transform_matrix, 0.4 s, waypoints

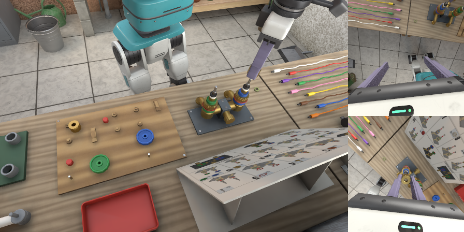R 566 -20 1048, 0 0 -100, 41 -91 0, 31. L 341 229 1179, 0 0 -100, 0 -100 0, 128. Base. Camera 771 -459 1429, -43 36 -83, 57 82 6
right matrix: 0.914 0.406 -0.002 0.566 0.406 -0.914 -0.001 -0.020 -0.002 0.000 -1.000 1.048; gripper: 0.031
left matrix: 1.000 0.000 -0.001 0.341 0.000 -1.000 0.000 0.229 -0.001 0.000 -1.000 1.179; gripper: 0.128
base: 0.000 0.000 0.000

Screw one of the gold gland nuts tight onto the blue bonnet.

right matrix: 0.913 0.407 0.001 0.567 0.407 -0.913 0.001 -0.020 0.002 0.000 -1.000 1.042; gripper: 0.000
left matrix: 1.000 0.000 -0.001 0.341 0.000 -1.000 -0.001 0.228 -0.001 0.001 -1.000 1.179
